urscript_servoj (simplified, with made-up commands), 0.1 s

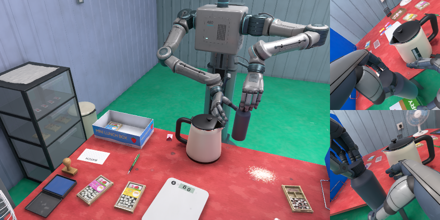R joints 55 9 91 86 -26 53 -45, 554 236 111, 26 85 -46, 96 -27 4, 93, tips 15 -10 122, 22 104 119, 4 105 123, -12 105 120, -28 102 98. L joints 92 73 84 112 40 72 -145, 569 282 186, 1 -1 -100, -99 -11 -1, 36, tips 16 -22 121, 23 -73 123, 4 -73 124, -12 -65 120, -28 -67 108. Torso joints 740. Camera 1453 394 677, -75 -41 -52, -48 88 -2
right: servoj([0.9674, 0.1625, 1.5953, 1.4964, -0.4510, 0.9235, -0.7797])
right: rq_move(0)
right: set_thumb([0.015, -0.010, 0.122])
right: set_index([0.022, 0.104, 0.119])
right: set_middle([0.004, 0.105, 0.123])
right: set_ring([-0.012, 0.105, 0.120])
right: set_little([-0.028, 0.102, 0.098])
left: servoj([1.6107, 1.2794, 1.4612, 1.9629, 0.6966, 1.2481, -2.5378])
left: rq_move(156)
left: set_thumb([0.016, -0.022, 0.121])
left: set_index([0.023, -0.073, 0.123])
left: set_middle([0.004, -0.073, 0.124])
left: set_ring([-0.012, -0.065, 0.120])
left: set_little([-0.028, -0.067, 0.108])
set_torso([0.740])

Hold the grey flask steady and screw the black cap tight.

right: servoj([0.9674, 0.1632, 1.5950, 1.4977, -0.4519, 0.9241, -0.7799])
right: set_thumb([0.015, -0.010, 0.123])
right: set_index([0.021, 0.104, 0.119])
right: set_ring([-0.012, 0.106, 0.120])
left: servoj([1.6148, 1.2826, 1.4628, 1.9675, 0.6976, 1.2540, -2.5405])
left: rq_move(197)
left: set_thumb([0.021, -0.065, 0.101])
left: set_index([0.020, -0.045, 0.115])
left: set_middle([0.005, -0.051, 0.115])
left: set_little([-0.028, -0.068, 0.108])
